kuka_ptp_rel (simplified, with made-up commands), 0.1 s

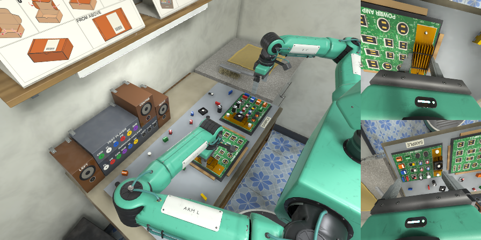R joints 106 79 -89 126 -78 101 -132, 424 -382 237, 1 1 -100, 0 100 1, 110. L joints 86 22 -99 115 -98 82 -86, 447 14 58, 0 -1 -100, 0 100 -1, 46. Torso joints 646. Base. Camera 199 467 867, 45 -52 -73, -78 -62 -4

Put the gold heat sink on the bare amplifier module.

R: PTP_REL {A1 0.02, A2 0.02, A3 0.01, A4 0.05, A5 0.01, A6 0.01, A7 0.03}
L: PTP_REL {A1 0.00, A2 0.01, A3 0.00, A4 0.05, A5 -0.02, A6 0.01, A7 0.04}
L: GRIP(59.2)
